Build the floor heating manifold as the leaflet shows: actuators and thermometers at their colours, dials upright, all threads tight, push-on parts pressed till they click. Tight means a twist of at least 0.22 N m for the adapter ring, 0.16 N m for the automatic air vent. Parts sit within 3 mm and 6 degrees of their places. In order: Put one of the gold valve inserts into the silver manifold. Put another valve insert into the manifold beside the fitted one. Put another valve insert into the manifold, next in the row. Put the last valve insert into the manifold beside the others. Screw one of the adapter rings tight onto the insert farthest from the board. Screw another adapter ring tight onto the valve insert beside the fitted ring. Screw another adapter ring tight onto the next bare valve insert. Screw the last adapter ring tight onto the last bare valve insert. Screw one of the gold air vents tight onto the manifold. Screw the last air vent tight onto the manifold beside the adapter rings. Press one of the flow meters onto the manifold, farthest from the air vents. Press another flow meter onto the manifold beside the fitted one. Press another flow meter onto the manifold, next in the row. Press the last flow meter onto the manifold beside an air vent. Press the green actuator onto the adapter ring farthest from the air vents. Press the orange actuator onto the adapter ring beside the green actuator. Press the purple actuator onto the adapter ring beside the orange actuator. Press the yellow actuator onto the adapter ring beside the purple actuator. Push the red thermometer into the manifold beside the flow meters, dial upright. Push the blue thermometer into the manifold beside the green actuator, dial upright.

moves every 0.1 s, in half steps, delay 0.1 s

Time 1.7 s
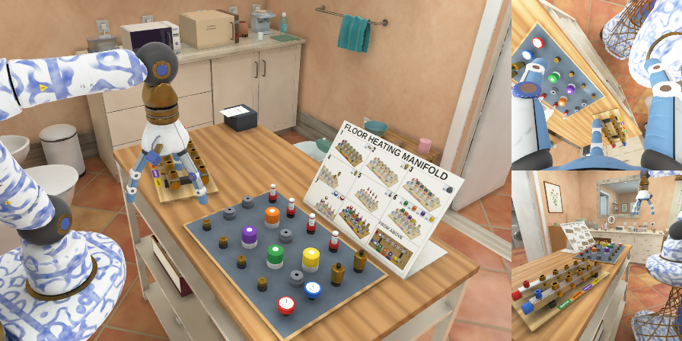C531 R457615423500600499415500553142t500418647i571541647m429541647e383562391

hold
R500494500
R500480500e500482500
R500464500e500464500
R500452500e500454500
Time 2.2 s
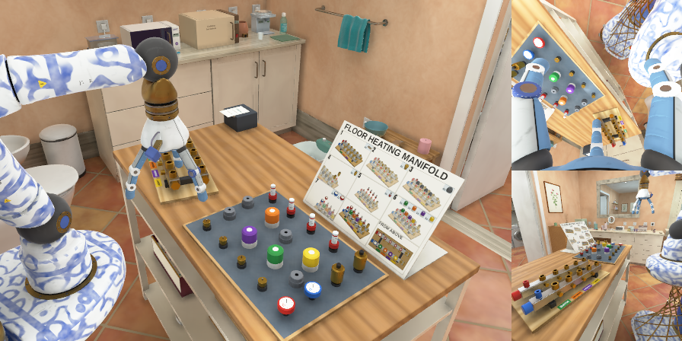C531 R457612423500600499415500553142t500418647i571541647m429541647e383561391

R500452500e500456500
R500458500e500458500
R500472500e499464498
hold
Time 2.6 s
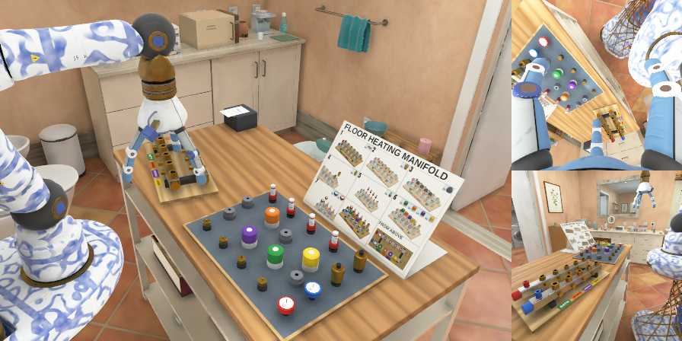C531 R457603423500600499415500553142t500418647i571541647m429541647e383552391

hold
hold
hold
hold
R501518519500506500500t500504500i496498500m504498500
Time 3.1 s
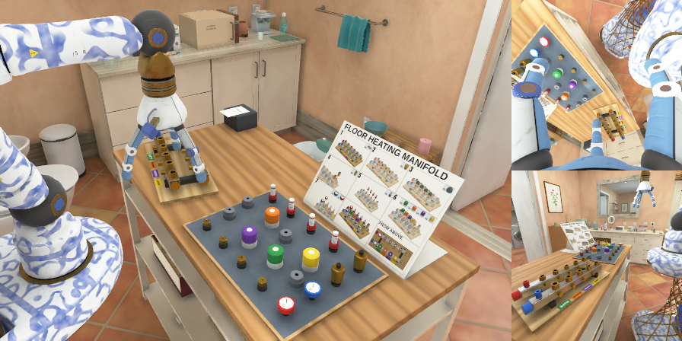C531 R457602423500600499415500553142t500418647i571541647m429541647e383550391

R501536538500510500500t500510500i492495500m508495500
R503552554500516500500t500512500i490494500m510494500
R502560563500522500500t500510500i491495500m509495500
R502566570500526500500t500507500i491495500m509495500
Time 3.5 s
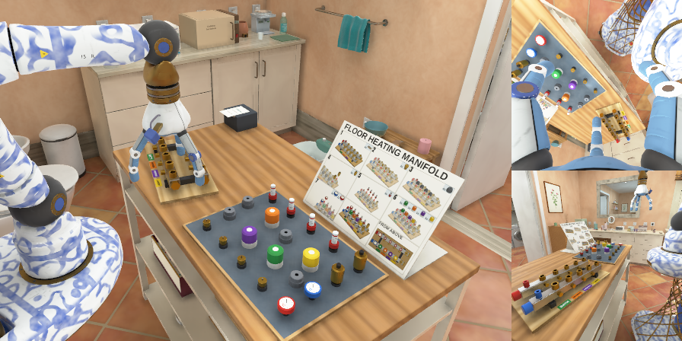C531 R458609429500600499419500559129t500427647i563536647m437536647e384548395

R504570573502526499500t500506500i491495500m509495500
R504572573502526499500t500505500i491495500m509495500
R501570572502526499500t500506500i491495500m509495500
R501570572502526499500t500507500i491495500m509495500
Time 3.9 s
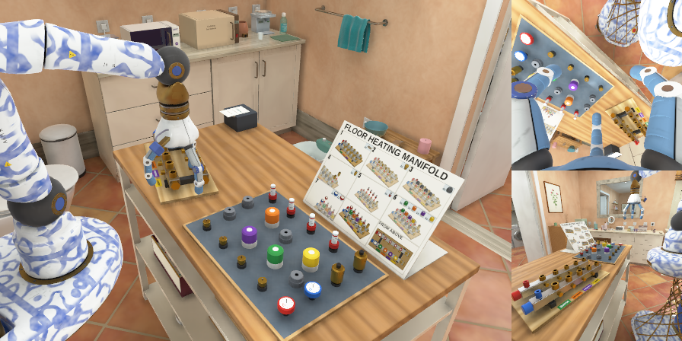C531 R459624444499600499432500573107t500436647i552530647m448530647e388544409

R502570574502526499500t500508500i491494500m509494500
R504572573502528499500t500508500i490494500m510494500
R504572573502526499500t500508500i490494500m510494500
R502570574502526499500t500508500i490494500m510494500
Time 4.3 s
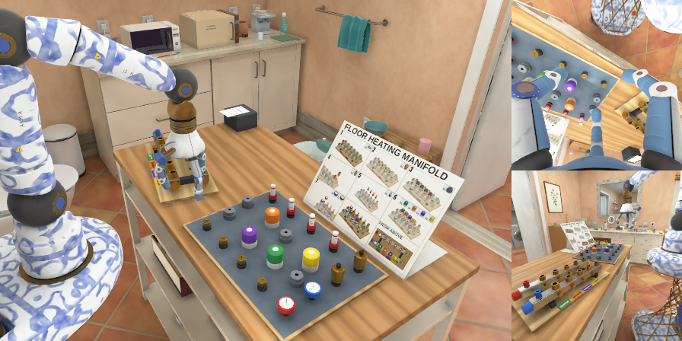C531 R459639460499600499447501585085t500445647i542524647m458524647e393543429

R502570574503526497500t500508500i489494500m511494500
R501572572503526497500t500510500i489494500m511494500
R502572570502526499500t500512500i490494500m510494500
R502570563502524499500t500512499i495497499m505497499
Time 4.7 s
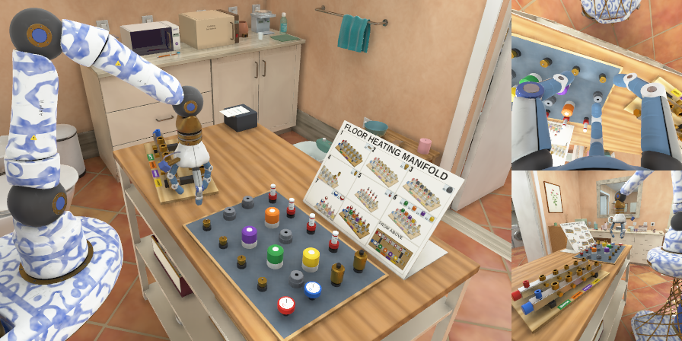C531 R460654475500600499464501593059t500455647i530517647m470517647e397547451

R503566552502522499500t500513499i496498499m504498499
R501554536t500504499i494497498m506497498
R500542523t500511496i483490493m517490493
R500524511502502499500t500503500i500500501m500500501
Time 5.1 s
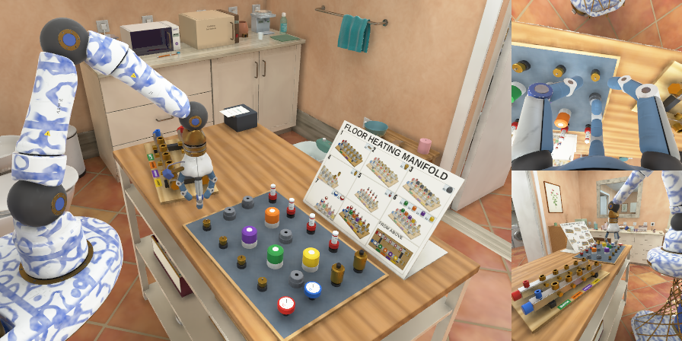C531 R461668486500600499478501598040t500469646i523513646m477513646e401554466

Rm496502502
R500500500502500499500t500498502i507504503m493504503
Rt500500501i504502501m496502501
Ri502501500
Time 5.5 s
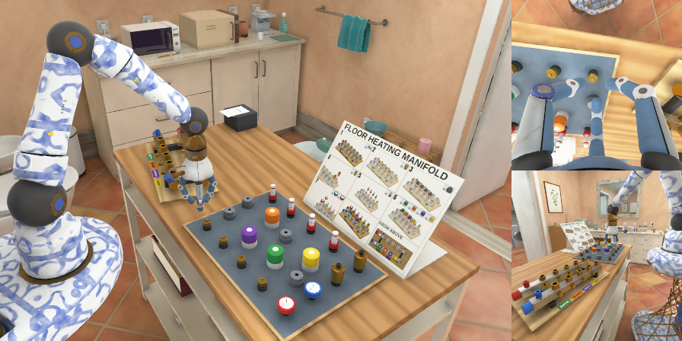C531 R461671488500600499479501598035t500472646i521512647m479512646e402556468

R502502499
R507512502t500501500e506510515
R513524501
R516536503
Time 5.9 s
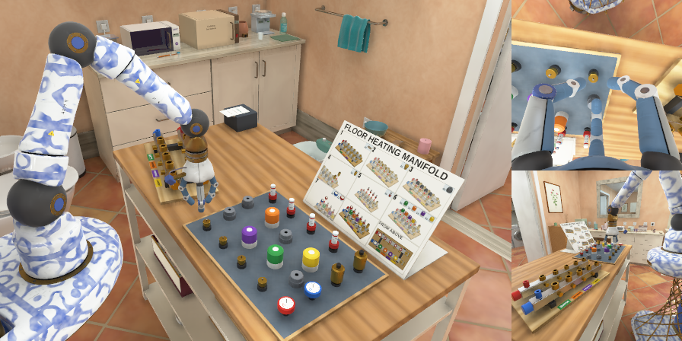C531 R462673488500600500479500598037t500473646i523513647m478513647e403556469

R516544503
R511544500
R506540500
R502536499
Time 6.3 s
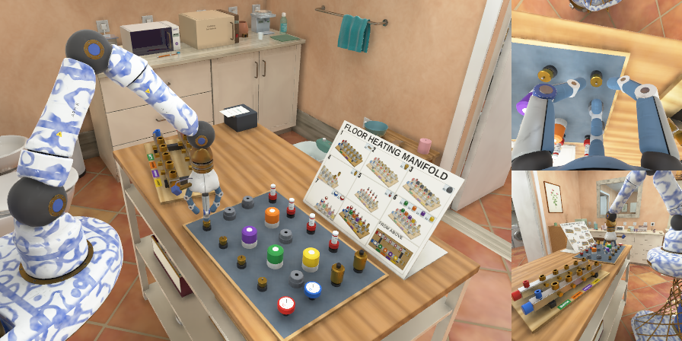C531 R465682488500600499478501598036t500474646i523513647m478513647e408561474

R500532500
R500526500
R500520500
R500510500
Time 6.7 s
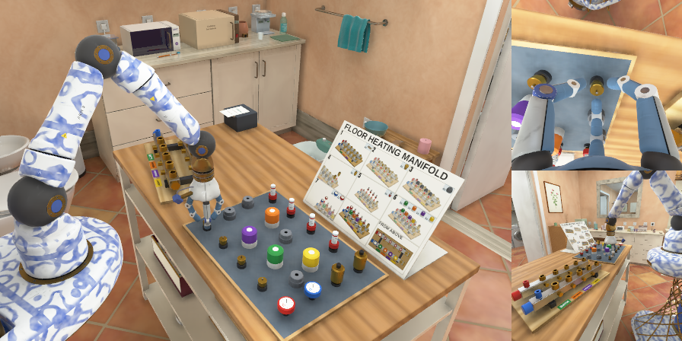C531 R465689488500600499478501598036t500474646i523513647m478513647e412565477

hold
hold
Rt500502500i498499500m502499500
R500500500t500505500i496498500m504498500
Rm504498500
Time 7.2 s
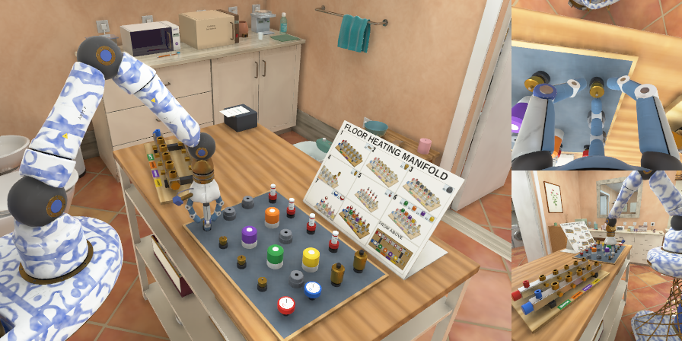C531 R465689488500600500478500598035t500475646i522513647m478512647e412565477

Rt500505500i496498500m504498500
Rt500505500i496497500m504498500
Ri496497500m504498500
Rt500505500i496497500m504497500
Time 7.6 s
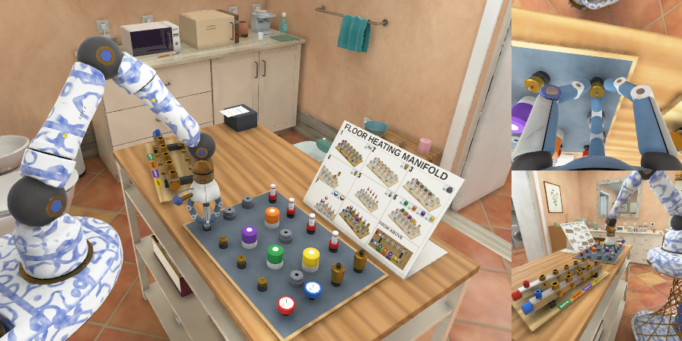C531 R465689488500600500478500598023t500481646i518510647m483510647e412565477

Rt500505500i495498500m501500500
Rt500501499i499500499m502499499
Rt500504498i494497497m507496497
Rt500507496i490494494m512493494
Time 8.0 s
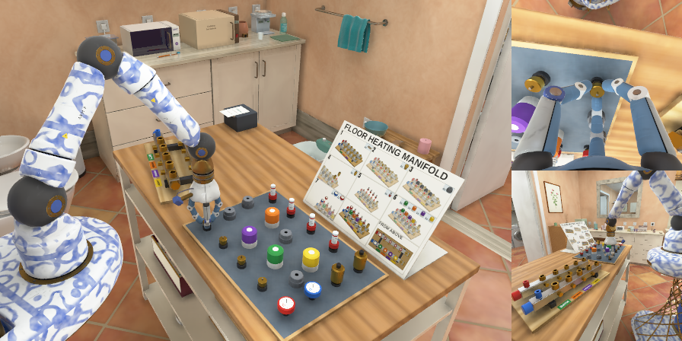C531 R465689488500600500478500598020t500483647i516509647m484510647e412565477

hold
Rm510494495
Ri491495496
hold
hold
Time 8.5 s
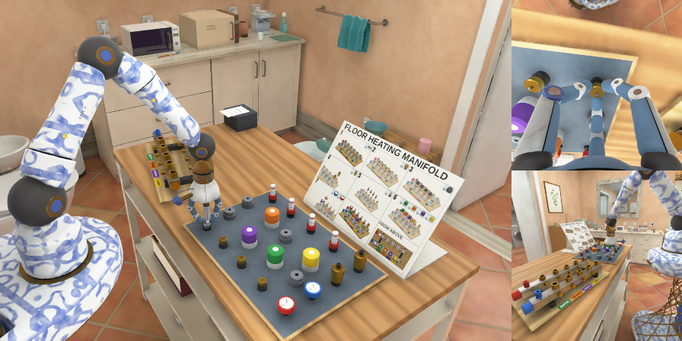C531 R465689488500600500478500598018t500483646i515508646m485509647e412565477

R500484500
R498466501
R493452503500494500500e473478485
R482446509501490502500e465474481
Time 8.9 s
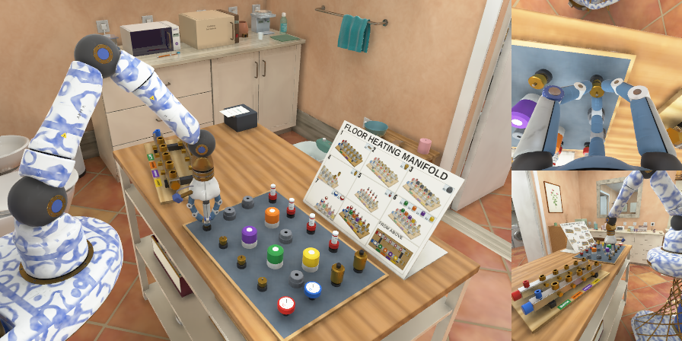C531 R465686488500600500478500598018t500483646i515508646m485509647e411563476

R467444521500484500500i490495495m510493494
R450448532500480500500t500508496i489494494m511492493
R432456540500478500500t500510496i487494494m513491493
R419464547500476500500t500510495i487493493
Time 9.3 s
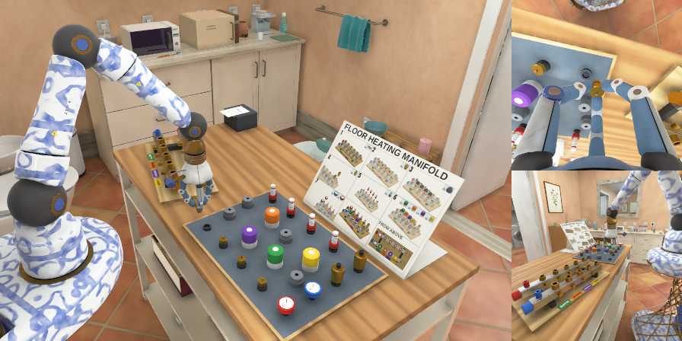C531 R458675492500600500468500595018t500483646i515508646m485509646e402557471

R413472552498474501500t500509496i489495495m511493494
R411478554498474501500t500507497i491495496m510494495e453488488
R409484553501476502500i492496496m509494495e456492491
R409486553501476502500
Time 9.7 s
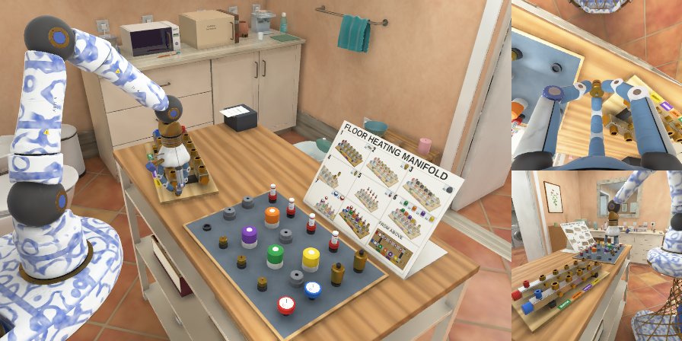C531 R440668504501600500451501587018t500483646i515508646m485509646e391553466

R409486553501474502500
R411486553501474502500
R409486553500474500500i491495496m510493495
R409486553500474500500
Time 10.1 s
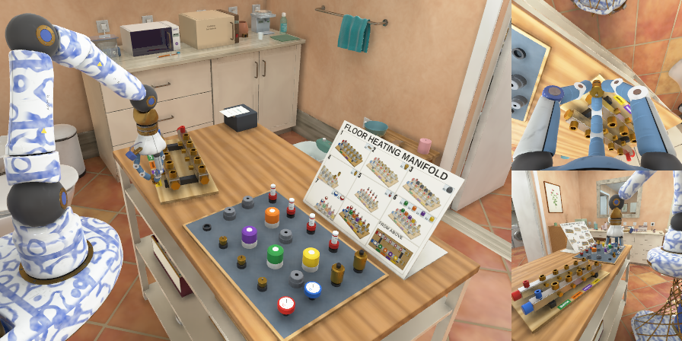C531 R421666515500600500436500577018t500483646i515508646m485509646e383551464

R410486555501474502500e467508510
R411486553501476502500e466510513
R409488553501476502500e469512514
R409486553501474502500e472514517
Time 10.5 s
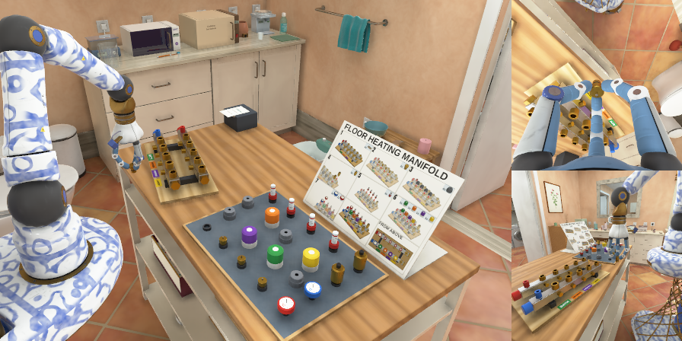C531 R402663527500600500423501563018t500483646i515508646m485509646e376553466

R411486554501474502500e471516519
R411486554501474502500
R409488553501476502500t500508496i490494495
R409488553503476501500
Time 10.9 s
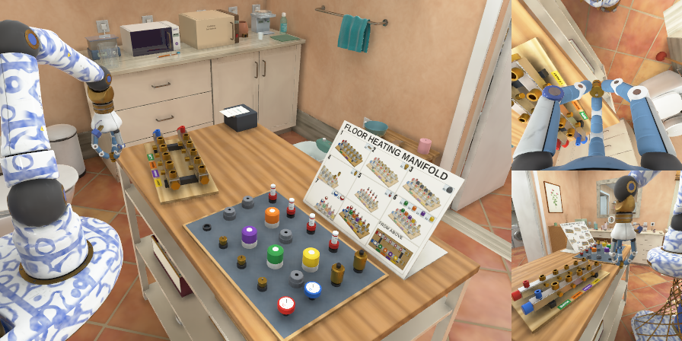C531 R383660540500600499412500548018t500483646i515508646m485509646e370556470

R411488553503474501500t500509496m511493494
R413488552501474502500t500510495i488494493m513492493
R416492550501478502500i487493493m513491493e465538532
R425500545503484501500e467538532
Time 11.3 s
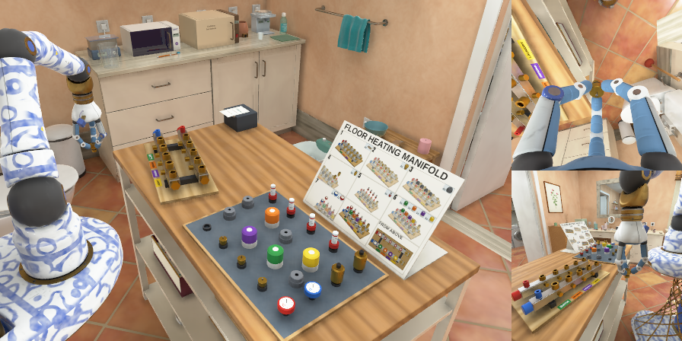C531 R364657551500600499405500530018t500483646i515508646m485509646e364562477

R442512534503490501500i488493494
R463520522
R483516511
Rt500507497i492496496m509494495
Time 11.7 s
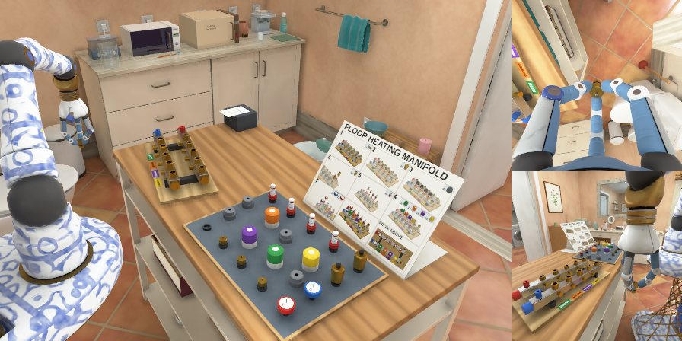C531 R351659559500600500403500522018t500483646i514508646m485509646e358570483

hold
hold
Ri492495496
hold
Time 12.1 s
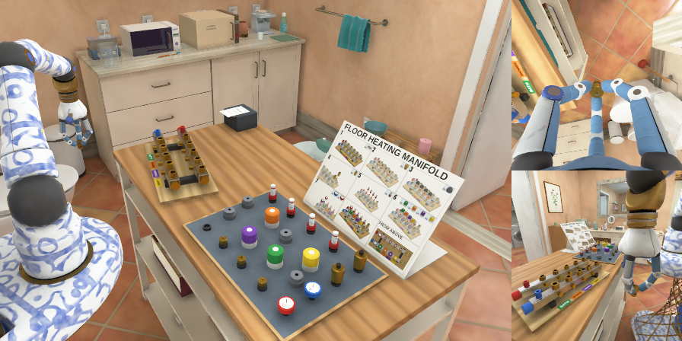C531 R350660560500600500403500522018t500483646i515508646m485509646e358570483

B502502496
B507508485
B513516470
B520523454
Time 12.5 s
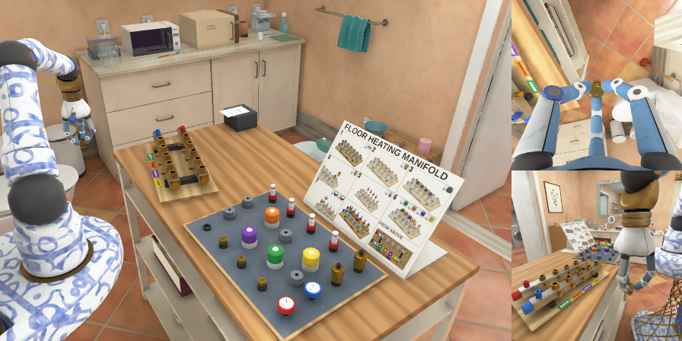C531 R354660563500600501403499525018t500483646i515508646m485509646e359570485

B526528442
B531532433
B533534429
B533534430
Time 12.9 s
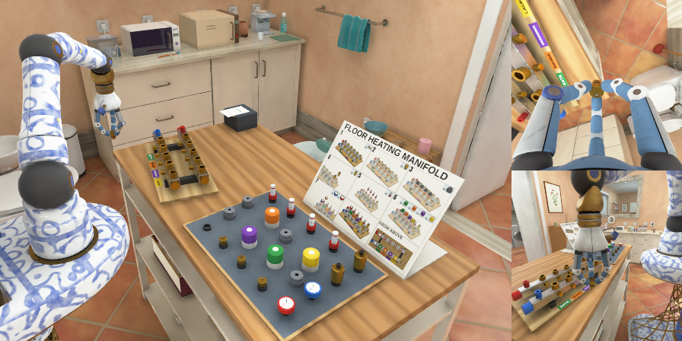C531 R377660581500600501409500542018t500483646i515508646m485509646e367570502

B530533434
B526529443
B521523455
B514515470
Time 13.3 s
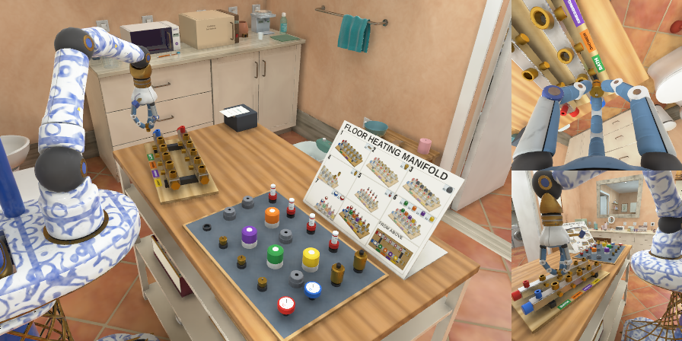C531 R403660596500600500418500558018t500483646i515508646m485509646e380570520

B506507485
hold
hold
hold
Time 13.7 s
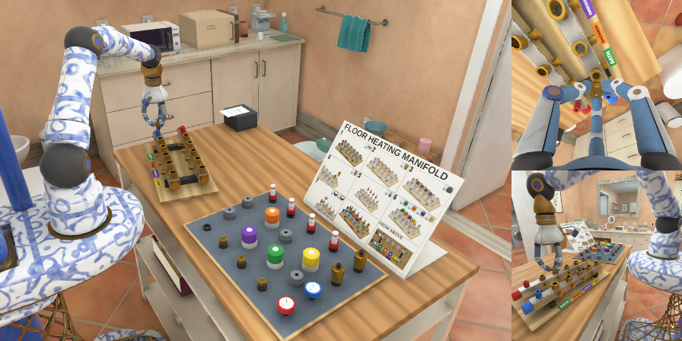C531 R409660598500600501421499561018t500483646i515508646m485509646e384570525

hold
hold
R501516502
R501534508
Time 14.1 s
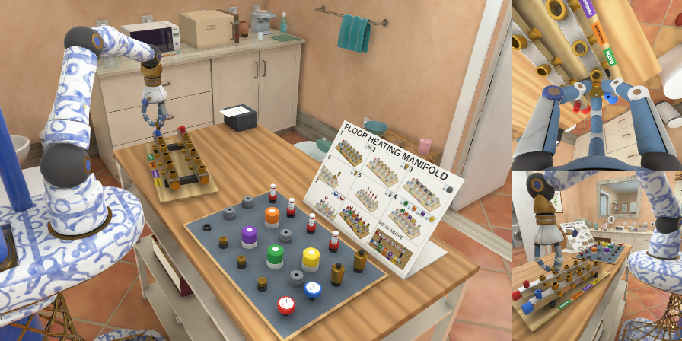C531 R409660598500600501421500561018t500483646i515508646m485509646e384570525

R501542508499500498500
R500540504
R500538500
R500532500
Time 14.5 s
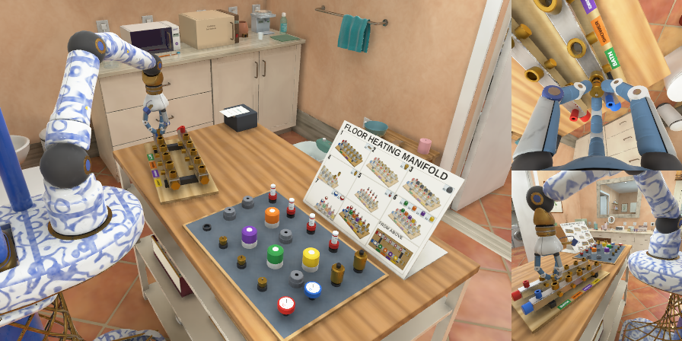C531 R409669599501600500421501561018t500483646i515508646m485509646e384574528

R500524500
R500518500
hold
hold
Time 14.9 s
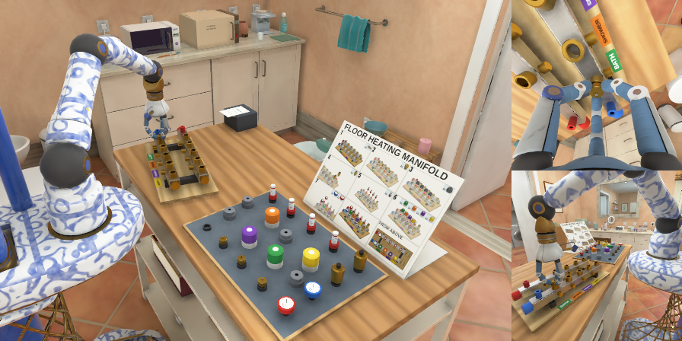C531 R409674599501600500421501561018t500483646i515508646m485509646e385576530

hold
R499502498t500506498i494497497m507495497
Rt500502499i498499499m502498499
Rt500499500i501500500m499500500
Rt500499500i501501500m499501500
R500500500t500498500i502501500m499501500
Rt500497500i502501500m498501500
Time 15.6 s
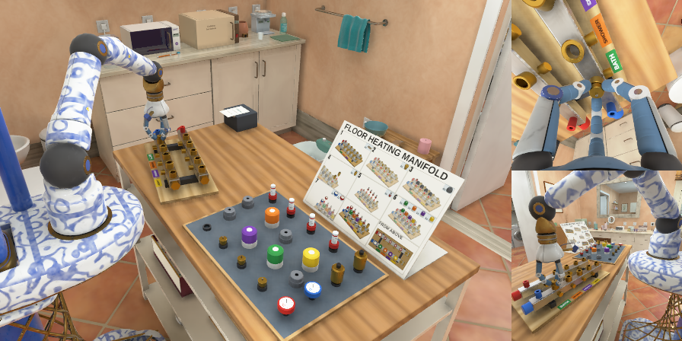C531 R409675599501600500421500561022t500481646i516509646m483510647e385576530

Rt500494500i505503500m495503500
Rt500493500i506504500m495503500
hold
hold
Rm499501500
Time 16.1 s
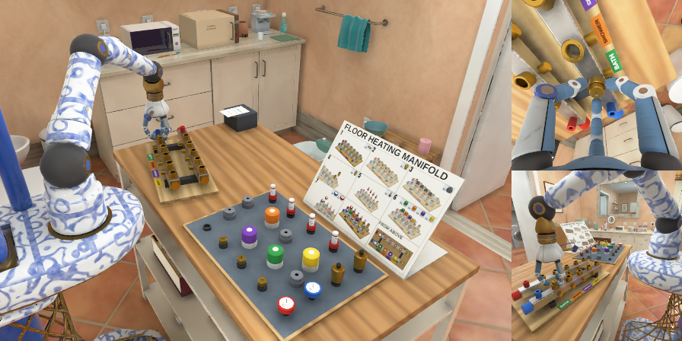C531 R409674599501600500421500561034t500474646i521512646m478512647e385576530

hold
hold
R501474497498502501500
R504450494498506501500
R512442481500514500500
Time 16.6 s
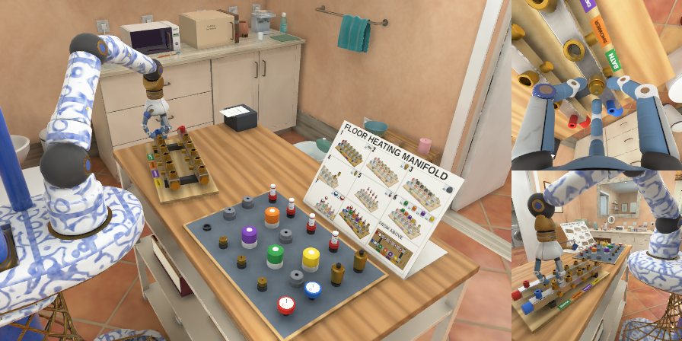C531 R409673599501600500421501561036t500474646i523513646m477513647e385575529

R519448465500522500500
R528460445500530500500e494458462
R538474430500534500500
R542488423498534501500
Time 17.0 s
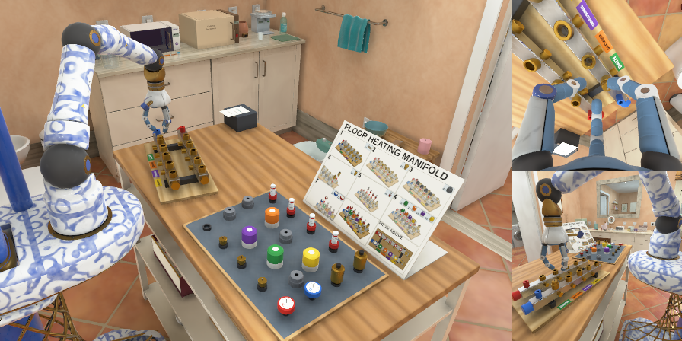C531 R414661590500600501434500575037t500474646i523513646m477513647e384567522

R546496419498536501500
R546504419497536499500
R548508416497536499500
R546512417498536501500
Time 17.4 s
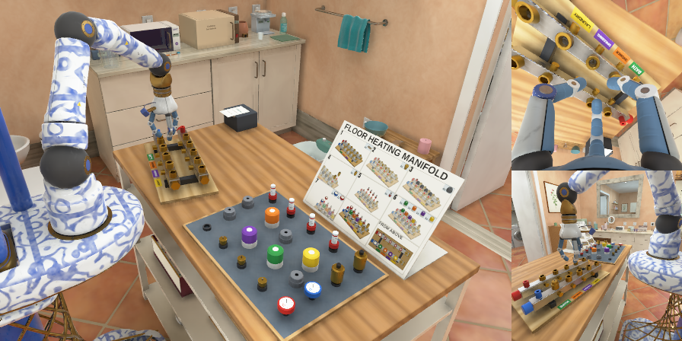C531 R424661573500600500456500590037t500474646i523513646m477513647e386559513

R546512417498536501500e507480472
R546512417497536499500
R545512419497536499500
R546512419498536501500
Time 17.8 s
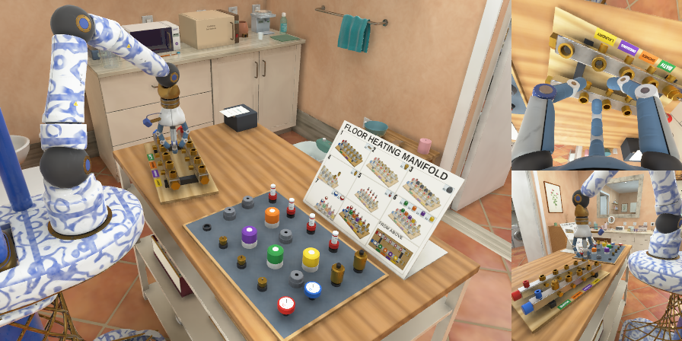C531 R432663557500600501478500598037t500474646i523513646m477513647e388554506

R546512419500536500500
R546512419499536498500
R546512419497536499500
R546512419498536501500e515496488
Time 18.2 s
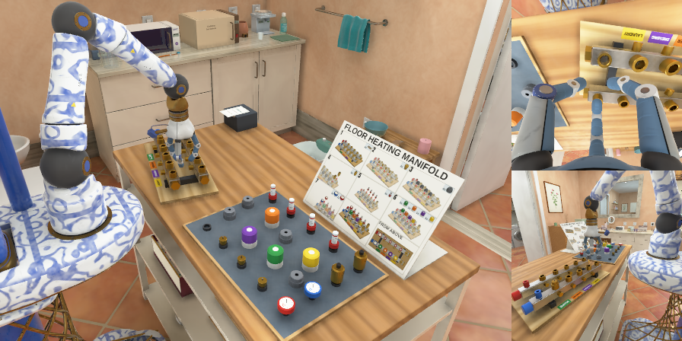C531 R443666537500600501508499600037t500474646i523513646m477513647e392551500

R546512417498536501500e515498490
R545512419500536500500e520500490
R546512419500536500500
R546512417497536499500
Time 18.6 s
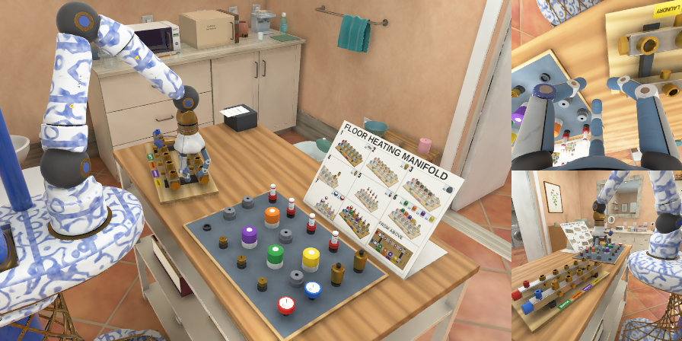C531 R452669519500600501534499594037t500474646i523513646m477513647e396551497

R546514417497536499500
R546514419498536501500
R546512419500536500500
R546512419499536498500
